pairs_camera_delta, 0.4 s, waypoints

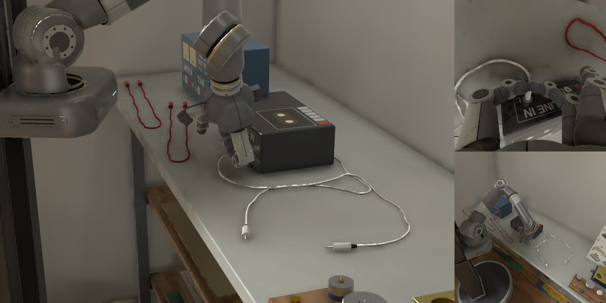R 13 4 1526, 8 71 70, -38 -62 68, 0, tips 0 -14 158, 30 103 173, 0 8 159, -30 95 176. Base. Camera 571, -1 -94 -35

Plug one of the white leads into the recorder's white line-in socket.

position x=+8 y=-1 z=+2 rotation rx=-12.2 ry=+1.2 rz=-4.0 thumb thumb_x=+0 thumb_y=+9 thumb_z=-5 index index_x=+0 index_y=-3 index_z=+1 middle middle_x=+0 middle_y=-13 middle_z=-7 ring ring_x=+0 ring_y=-1 ring_z=+1 | base forward=+0 left=+0 turn_left=+0.0
